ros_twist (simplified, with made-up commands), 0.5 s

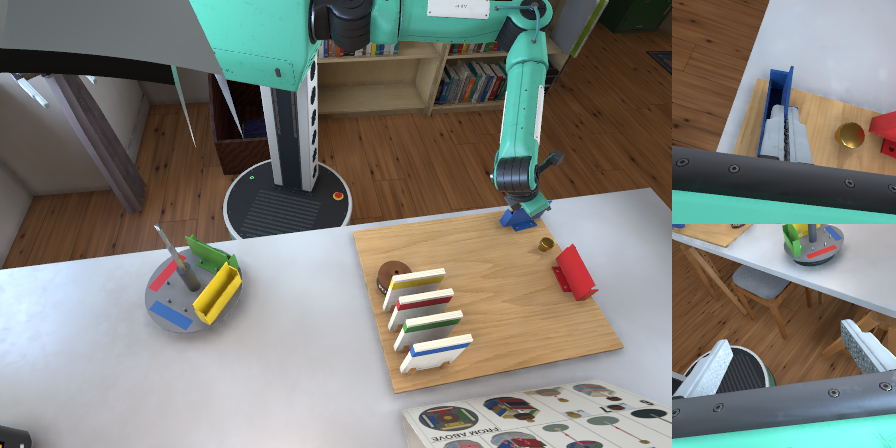R 382 -365 258, 34 79 -51, 91 -41 -4, 110. L 280 795 78, -35 54 -76, 85 53 -2, 2. Base. Camera 981 427 790, -58 -12 -80, -25 97 3

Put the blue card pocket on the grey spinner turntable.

right_twist: {linear: {x: 0.000, y: 0.001, z: 0.000}, angular: {x: 0.00, y: 0.00, z: 0.00}}
right_gripper: {position: 0.110}
left_twist: {linear: {x: 0.108, y: -0.072, z: 0.107}, angular: {x: -0.01, y: 0.00, z: -0.51}}
left_gripper: {position: 0.000}
cmd_vel: {linear: {x: 0.000, y: 0.000}, angular: {z: 0.000}}
